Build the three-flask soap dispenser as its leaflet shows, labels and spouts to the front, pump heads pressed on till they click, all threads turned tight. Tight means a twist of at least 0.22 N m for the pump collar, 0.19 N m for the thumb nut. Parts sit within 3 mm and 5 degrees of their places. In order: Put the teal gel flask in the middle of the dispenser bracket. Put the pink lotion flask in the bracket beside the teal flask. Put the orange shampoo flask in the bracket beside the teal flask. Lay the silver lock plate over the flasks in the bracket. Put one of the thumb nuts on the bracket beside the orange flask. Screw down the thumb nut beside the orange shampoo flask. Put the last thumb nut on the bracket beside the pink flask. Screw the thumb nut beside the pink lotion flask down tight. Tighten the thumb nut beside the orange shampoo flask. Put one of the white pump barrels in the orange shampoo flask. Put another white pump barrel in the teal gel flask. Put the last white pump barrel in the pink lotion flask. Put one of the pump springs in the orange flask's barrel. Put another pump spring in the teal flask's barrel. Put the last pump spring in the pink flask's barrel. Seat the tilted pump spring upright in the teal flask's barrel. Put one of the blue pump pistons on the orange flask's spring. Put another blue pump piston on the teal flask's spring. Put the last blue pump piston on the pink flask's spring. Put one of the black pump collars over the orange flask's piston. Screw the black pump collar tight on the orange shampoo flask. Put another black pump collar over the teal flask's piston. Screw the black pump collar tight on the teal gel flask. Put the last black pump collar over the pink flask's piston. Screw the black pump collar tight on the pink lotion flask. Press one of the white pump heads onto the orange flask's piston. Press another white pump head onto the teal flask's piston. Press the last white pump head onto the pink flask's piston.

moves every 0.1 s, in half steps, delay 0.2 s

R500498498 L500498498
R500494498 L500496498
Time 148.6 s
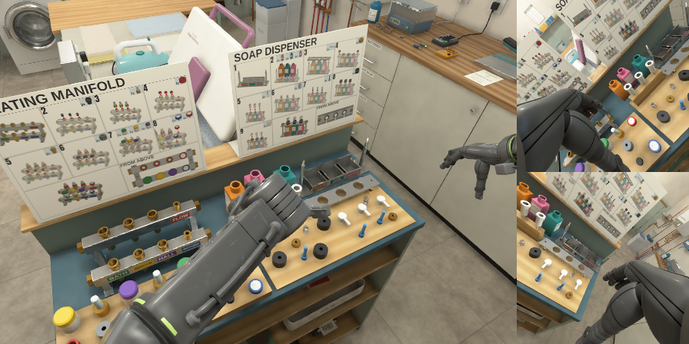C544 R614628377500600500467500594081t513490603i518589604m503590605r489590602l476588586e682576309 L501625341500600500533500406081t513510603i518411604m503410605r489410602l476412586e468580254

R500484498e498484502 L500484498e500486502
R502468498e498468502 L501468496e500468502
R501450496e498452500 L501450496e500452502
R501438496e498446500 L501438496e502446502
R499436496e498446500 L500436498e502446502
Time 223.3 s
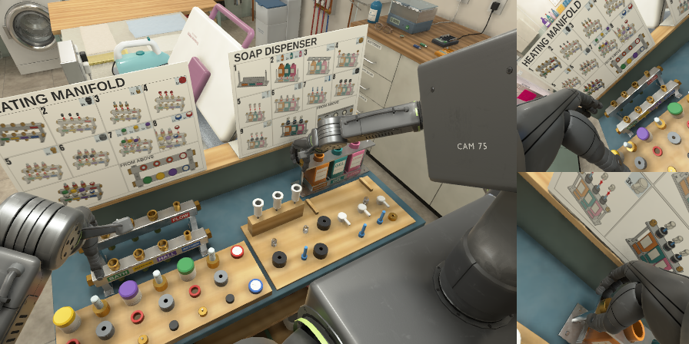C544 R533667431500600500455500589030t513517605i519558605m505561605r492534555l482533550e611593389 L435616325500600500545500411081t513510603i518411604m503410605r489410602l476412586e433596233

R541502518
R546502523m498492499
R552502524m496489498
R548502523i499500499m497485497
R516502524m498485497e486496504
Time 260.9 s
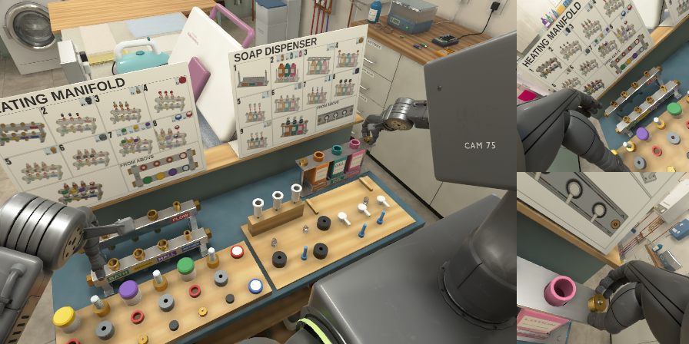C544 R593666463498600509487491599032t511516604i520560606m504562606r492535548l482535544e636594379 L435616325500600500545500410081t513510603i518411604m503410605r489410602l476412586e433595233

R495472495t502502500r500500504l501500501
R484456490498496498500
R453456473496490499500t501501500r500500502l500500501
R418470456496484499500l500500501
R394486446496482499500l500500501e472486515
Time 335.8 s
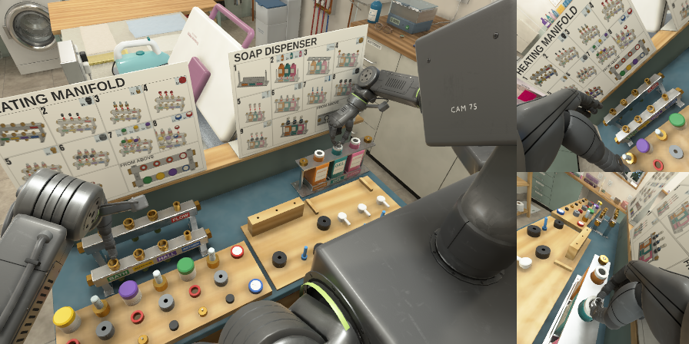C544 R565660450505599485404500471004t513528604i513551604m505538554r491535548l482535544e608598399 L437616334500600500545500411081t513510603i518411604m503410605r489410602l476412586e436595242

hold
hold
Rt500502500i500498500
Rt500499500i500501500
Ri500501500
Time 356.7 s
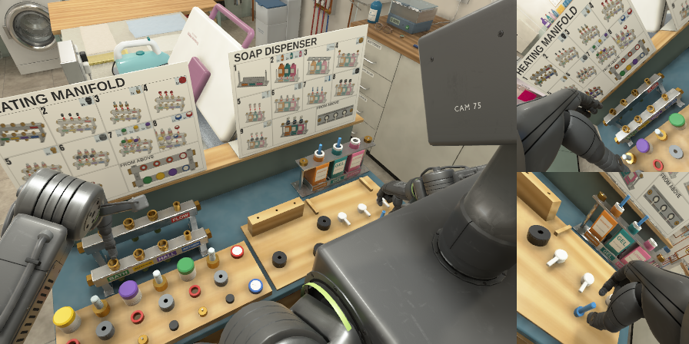C544 R593679400500600500455500589017t513519605i513560605m505537562r492533556l482533550e665596361 L437616334500600500545500411081t513510603i518411604m503410605r489410602l476412586e436595242

R502512498t500506500i500495500
R502526498t500506500
R502536500t500506500i500495500
R500536500t500506500i500495500
R500528498t500506500i500495500
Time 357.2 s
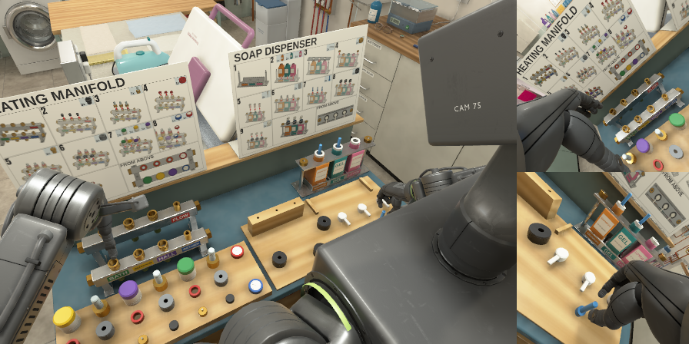C544 R593682400500600500455500589010t513524605i513556605m505537562r492533556l482533550e665596362 L437616334500600500545500411081t513510603i518411604m503410605r489410602l476412586e436595242

R502518498i500494500
R502508498t500502499i500498499
Rt500506498i501494498m500500499r500501499l500500499
Rm500500497r500500498l500500498
Ri501496499r500500497
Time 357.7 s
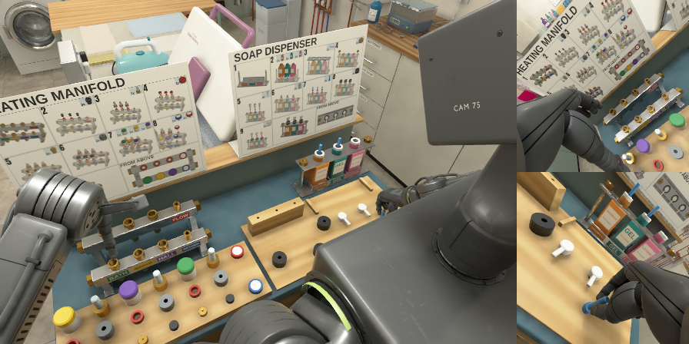C544 R593687400500600500455500589000t513530605i513550606m505537562r492533556l482533550e663598366 L437616334500600500545500411081t513510603i518411604m503410605r489410602l476412586e436595242

Rm500500497l500500498
R502496498m500500497r500500498
R502478498r500501498
R500454502
R496430523t501505499l500501499
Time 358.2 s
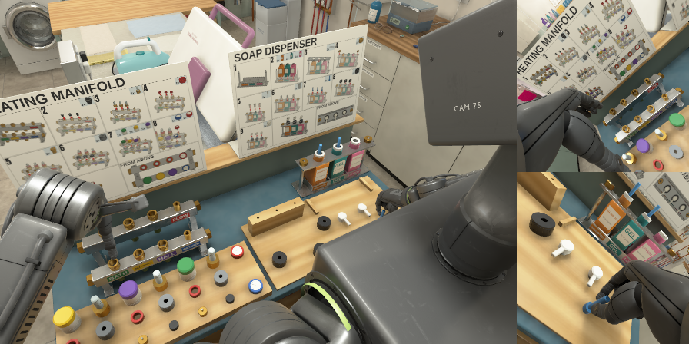C544 R593687400500600500455500589000t512531604i514549605m505537558r492534552l482533547e663598366 L437616334500600500545500411081t513510603i518411604m503410605r489410602l476412586e436595242

R489416546
R483422574
R480432592
R478442605
R477444609
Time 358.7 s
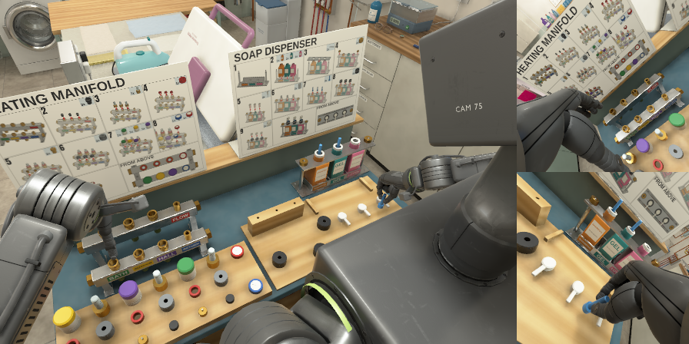C544 R591674407500600500455500589000t513532605i514549605m505537557r492535551l482534546e665595362 L437616334500600500545500411081t513510603i518411604m503410605r489410602l476412586e436595242

R477444609
R476444607
R476444605e454488556
R476444605e448484557
R478446605e446482555
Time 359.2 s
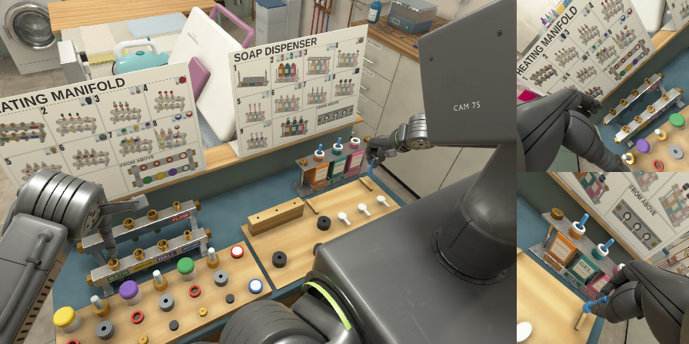C544 R586660434500600499455501589000t513532605i514549605m505537557r492535551l482534546e656594374 L437616334500600500545500411081t513510603i518411604m503410605r489410602l476412586e436595242

R479452600
R484474577
R490496554
R496508527
R500506510
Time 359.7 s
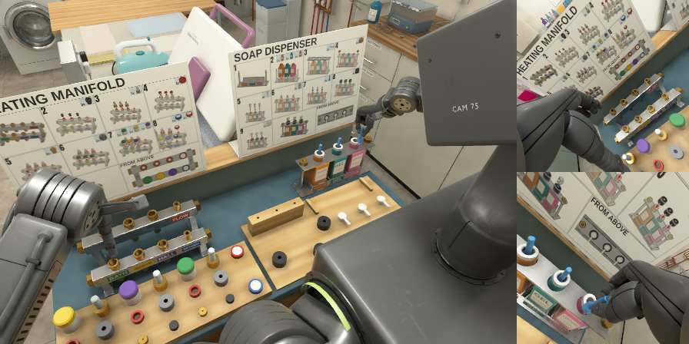C544 R581651454500600499455501589000t513532605i514549605m505537557r492535551l482534546e647592383 L437616334500600500545500411081t513510603i518411604m503410605r489410602l476412586e436595242

hold
hold
hold
R499502496t502505498i500496499r499500499
R499506494502500498500
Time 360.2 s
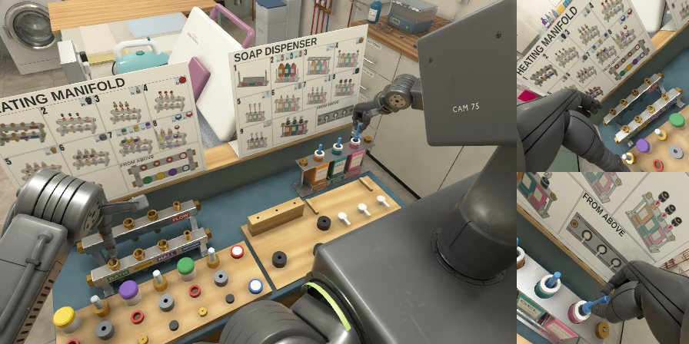C544 R581652457500600500455500589000t513532605i514549605m505537557r492535551l482534546e644592385 L437616334500600500545500411081t513510603i518411604m503410605r489410602l476412586e436595242

R499510494
R499512496
R502516498
R502520498t500503499
R502522498t499503499
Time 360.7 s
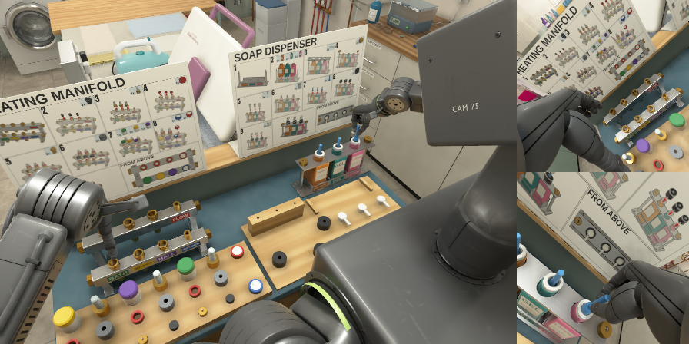C544 R580655457501600501455500589000t514532604i513550605m505537557r491534550l482534546e644593385 L437616334500600500545500411081t513510603i518411604m503410605r489410602l476412586e436595242

R502522498
R502516498r500500501
R502510498
hold
hold
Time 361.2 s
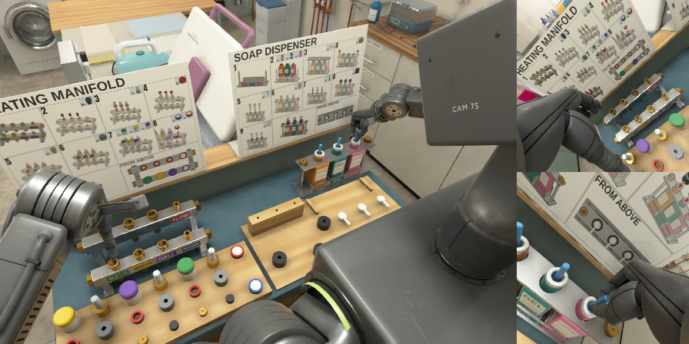C544 R580659457501600501455500589000t514532604i513550605m505537557r491534551l482534546e643594386 L437616334500600500545500411081t513510603i518411604m503410605r489410602l476412586e436595242

hold
Rt500503499i501497499
Rt500501500i500499500
Rt500499500i500501500
Rt500499500
Rt500498500i500502500
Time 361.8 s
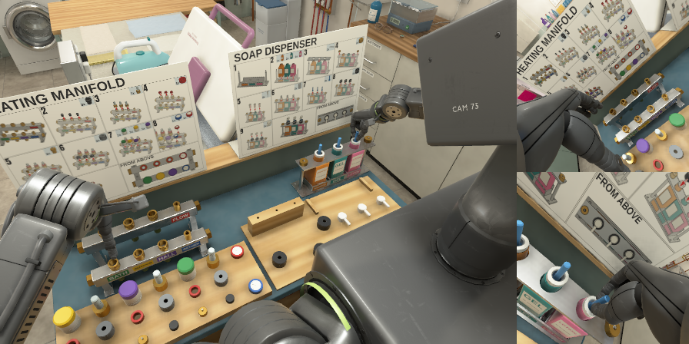C544 R580659457501600501455500589000t513531604i513550605m505537557r491534551l482534546e643594386 L437616334500600500545500411081t513510603i518411604m503410605r489410602l476412586e436595242

Rt500497500i499503500
Rt500494500i499505500m500500501r500500501l500500501
Rm500499503r500500502
Rr500499502l500500501
Rt499498500m500499503r500499502l500500501
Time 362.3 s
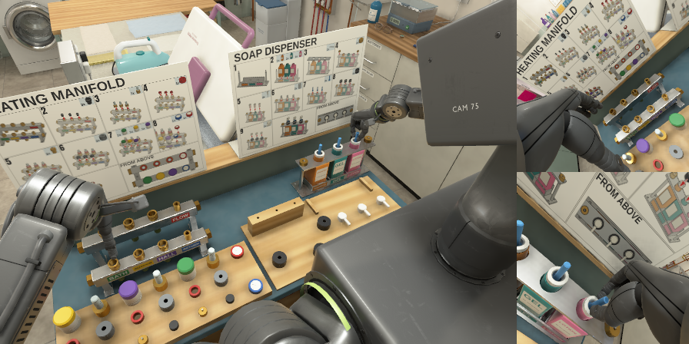C544 R580659457501600501455500589005t513527604i513553605m505537557r491534551l482534546e643594386 L437616334500600500545500411081t513510603i518411604m503410605r489410602l476412586e436595242

R500496498m500500502r500500502l500500501
R500474498r500500502l500500501
R501448494t500499500m500501501l500500501
R511424478
R523416456l500500501
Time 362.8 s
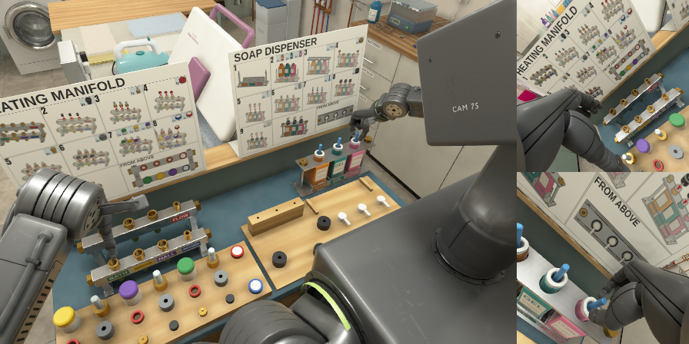C544 R580656457501600501455500589010t513524604i512556606m505536562r491534555l481534548e644593385 L437616334500600500545500411081t513510603i518411604m503410605r489410602l476412586e436595242

R539440427
R546472410
R542504418l501499501
R529522441
R515522469
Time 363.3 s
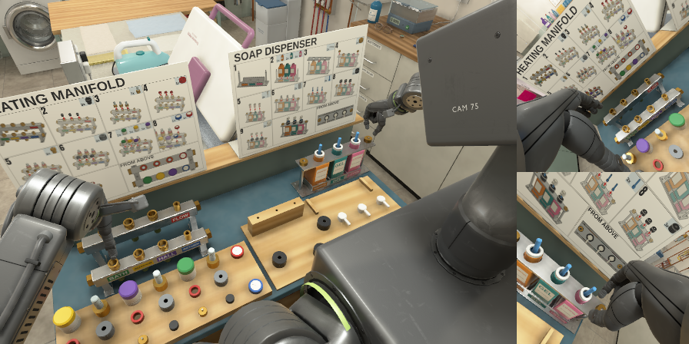C544 R587645444501600502455499589011t513523604i512556606m505537562r491534555l481534549e654591377 L437616334500600500545500411081t513510603i518411604m503410605r489410602l476412586e436595242

hold
hold
R499500496
hold
hold
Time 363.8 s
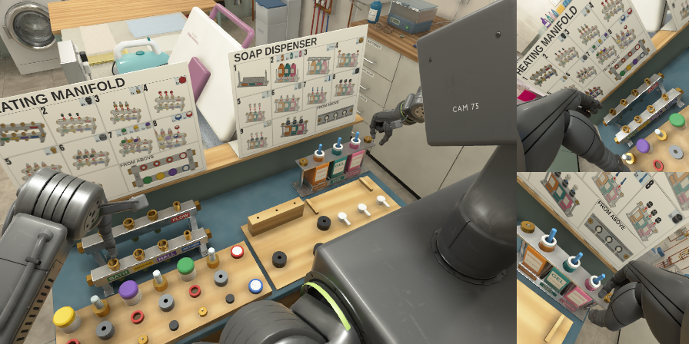C544 R589648439501600501455500589011t513523604i512556606m505537562r491533555l482533550e658592372 L437616334500600500545500411081t513510603i518411604m503410605r489410602l476412586e436595242

Rt500496501i500505501m500500504r500500501
Rt500486502i501515502m499504519r500499512l501498505
Rt500475501i503526500m498522537r499509533l501500521
Rt500472498i503525498m497544537r496539545l497520538
Rt500479497i504518497m499544523r498554533l492548533
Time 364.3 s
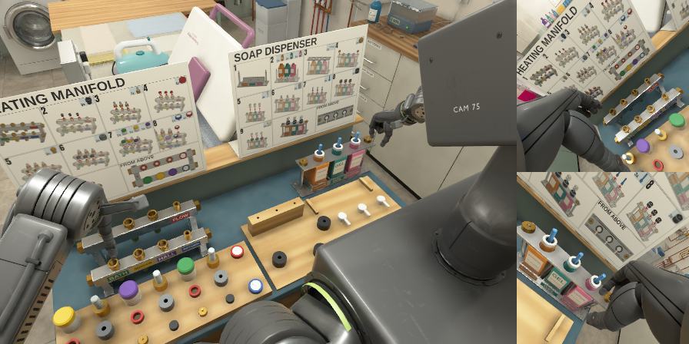C544 R589648439501600501455500589025t512515606i513566607m505538575r492532563l483531553e658592372 L437616334500600500545500411081t513510603i518411604m503410605r489410602l476412586e436595242

Rm500529507r499546513l494550515
Ri502503499m501516500r501520500l496536497
Rr501509498l500514495
Rm500504499l501505498
Rl501502499
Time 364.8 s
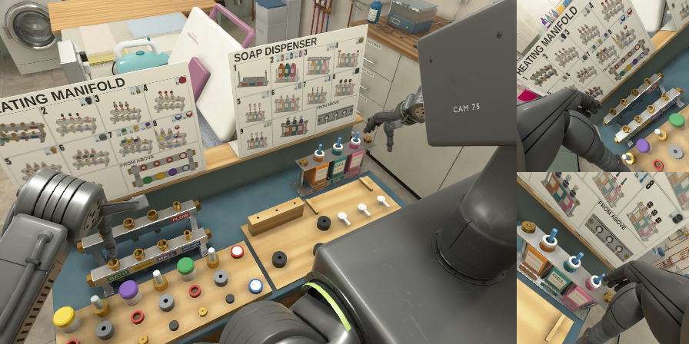C544 R589648439501600501455500589081t512490603i517588605m503587606r489586603l476584588e658592372 L437616334500600500545500411081t513510603i518411604m503410605r489410602l476412586e436595242

Rr500501500l500502499
hold
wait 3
R483508480t500510501i500495500m500494500r500494500l500496502
R463518459t500516501i500489500m500488500r500488500l501492504
R437532437t500514501i500490500m500487500r500488500l501492504
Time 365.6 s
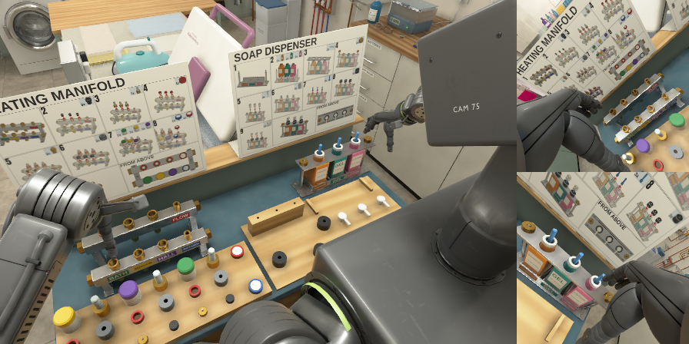C544 R589648439501600501455500589081t512490603i518587605m503589605r490590602l476588586e658592372 L437616334500600500545500411081t513510603i518411604m503410605r489410602l476412586e436595242

R421540421t500506500i500494499m500493500r500490500l500494503e476502530
R411544411t500503500m500495500l500494502
R408544407t500503500m500499500
R408548407t500507500i500498500m500499500
R408548407498500502500t500501500i500501500
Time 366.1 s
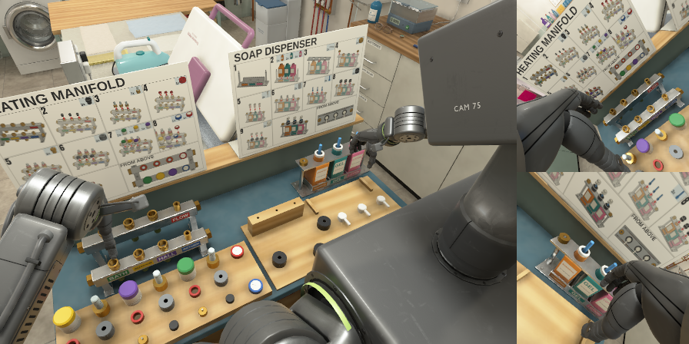C544 R572657422501600501455500589057t513506604i517575606m503575605r490574602l477576591e652594379 L437616334500600500545500411081t513510603i518411604m503410605r489410602l476412586e436595242

R408548407t500498500i500498500m500498500e418532558
R408546407e406534557
R408546405e393538555
R408546407
R408548405e373548540
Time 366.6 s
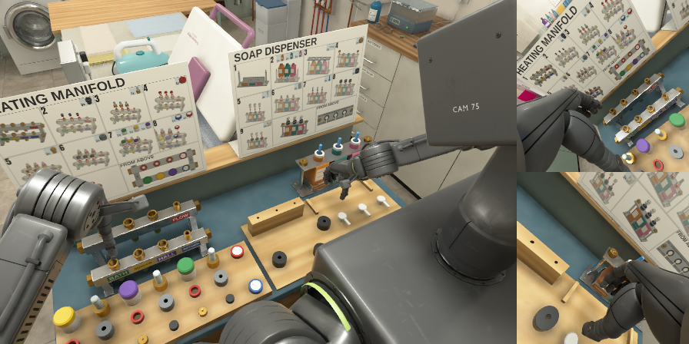C544 R553667404500600501455500590055t512506604i517573606m503574605r490574602l477575591e639599389 L437616334500600500545500411081t513510603i518411604m503410605r489410602l476412586e436595242

R408546407e356530535
R408546405e327496531
R410546407e307468520
R413544411e299460499
R416542414e314468479
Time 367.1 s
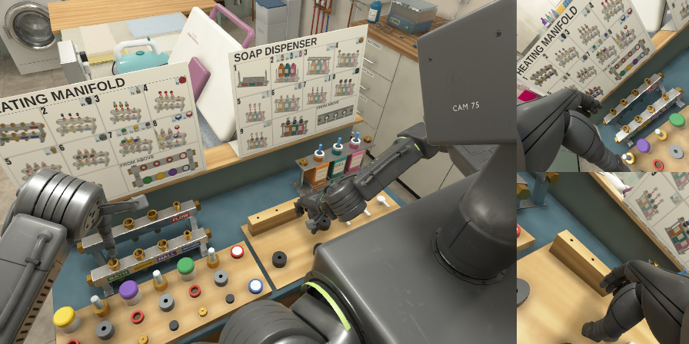C544 R530679381500600500455500589055t512506604i517573606m503573605r490574602l477575591e599605399 L437616334500600500545500411081t513510603i518411604m503410605r489410602l476412586e436595242

R430534428e353486467
R449524443e398496468
R473512468e444500479
R490506485498500502500e476502490
hold
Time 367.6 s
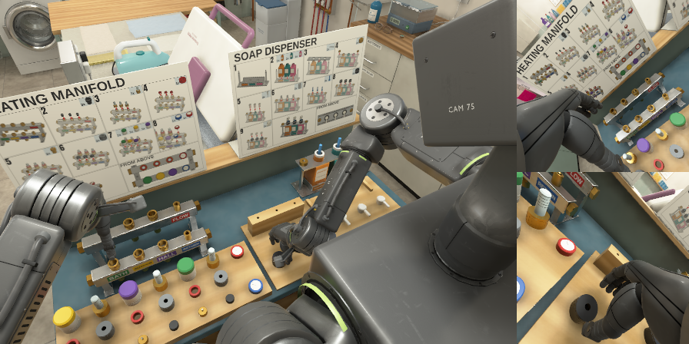C544 R516686368501600501455500590055t512506604i517573606m503573605r490574602l477575591e572602394 L437616334500600500545500411081t513510603i518411604m503410605r489410602l476412586e436595242

hold
hold
hold
hold
hold
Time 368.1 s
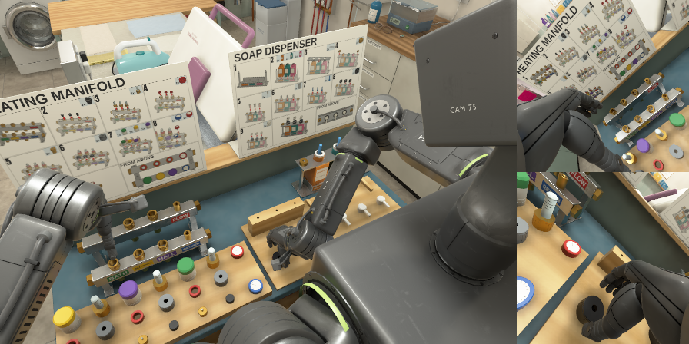C544 R515686367500600500455500590055t512506604i517573606m503573605r490574602l477575591e569602393 L437616334500600500545500411081t513510603i518411604m503410605r489410602l476412586e436595242

R504498501
hold
hold
hold
R506516499t500503500i500498500m500497500r500497500l500496501
R506530499t500505500i500496500m500495500r500495500l500493501
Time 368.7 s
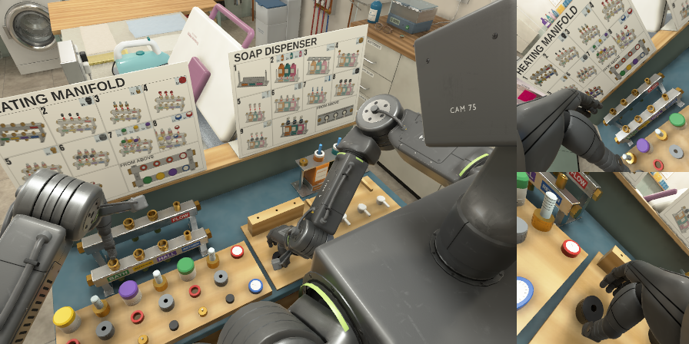C544 R515686367500600500455500589055t512506604i517573606m503573605r490574602l477575591e569602393 L437616334500600500545500411081t513510603i518411604m503410605r489410602l476412586e436595242

R506534499t500505500m500495500r500495500l500494500
R504526499t500505500i500496500m500495500r500495500l500496500
R504514499t500505500i500496500m500495500r500495500l500496500
Ri500495500m500495500r500495500l500495500
Rt500504500i500495500m500495500r500495500
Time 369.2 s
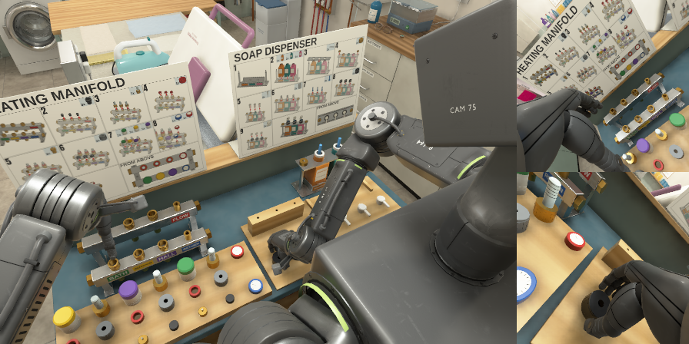C544 R516692367500600500455500590044t513511604i517568606m503567605r490568602l477568592e569606393 L437616334500600500545500411081t513510603i518411604m503410605r489410602l476412586e436595242

Rt500504500i500495500m500495500r500495500l500496500
Rt500504500i500494500m500495500r500495500l500495500
R504496499t500499500i500494500m500501500r500495500l500495500
R507480509t500503500i500498500m500499500r500495500e505480505
R514462524t501510498i500497499m500498499e521462515
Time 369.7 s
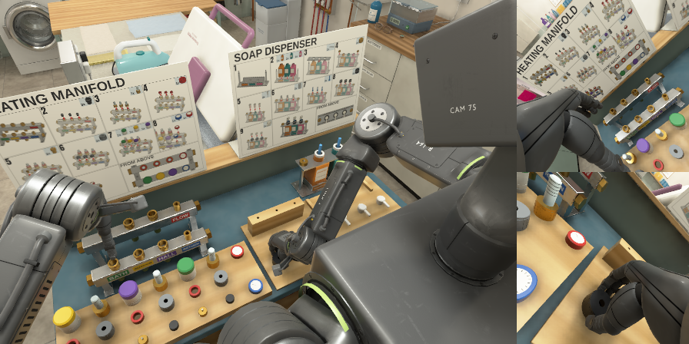C544 R516692367500600500455500590034t513515605i517562606m503561605r490560602l477560592e569606393 L437616334500600500545500411081t513510603i518411604m503410605r489410602l476412586e436595242

R525444553t501514498i500496499m500497499e545438525
R536436575t501510498e567428530
R545434592t500510498i500494498m500496499e584422529
R548434598t500511498i500493498
R546434600t500512498i500492498
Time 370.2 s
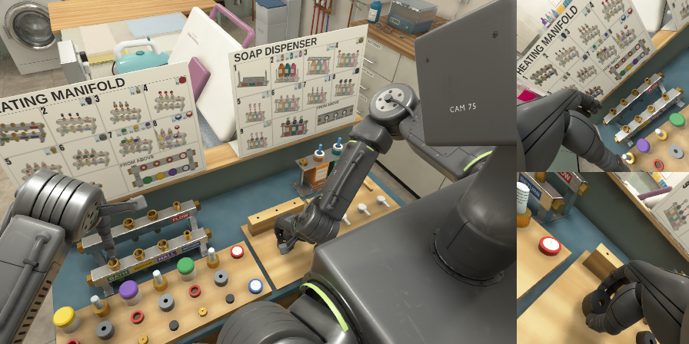C544 R520682377500600500455500590033t513517604i518562606m503562605r490556602l477558592e576597396 L437616334500600500545500411081t513510603i518411604m503410605r489410602l476412586e436595242

R546434598t501514498m500495499e604446508
R546434598t501514497e616470502
R548434600t501515497i499491499m501494499r499499500l500498500e619486495
R549434602e616494490
R550436601e597490485
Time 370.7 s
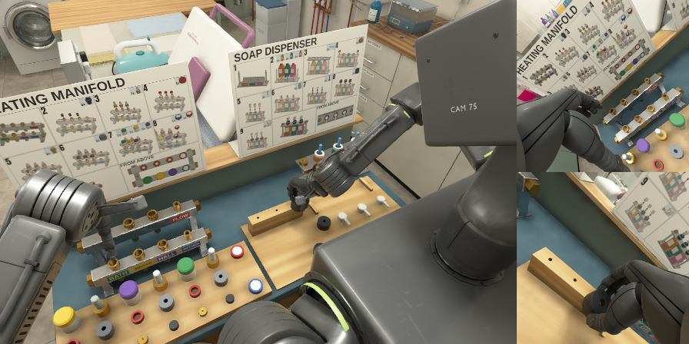C544 R531667401500600499455500589032t513517604i518562605m503562605r490555602l477558592e604583399 L437616334500600500545500411081t513510603i518411604m503410605r489410602l476412586e436595242

R549436602e578478482
R548436600502500500500
R546436600
R546440600
R546460600e535504488
